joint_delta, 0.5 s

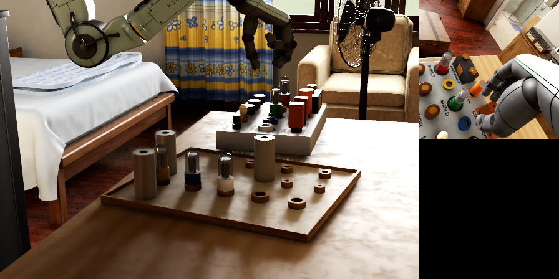R joints -11 15 112 16 -92 -21, 600 173 198, 2 2 -100, 80 60 3, 36, tips 20 29 149, 31 84 150, 8 84 150, -13 48 79. Torso joints 737. Camera 911 -1252 433, -29 91 -28, 95 30 -2

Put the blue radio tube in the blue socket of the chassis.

R558444579404495623500t500500500i500500500m500500500r500500500
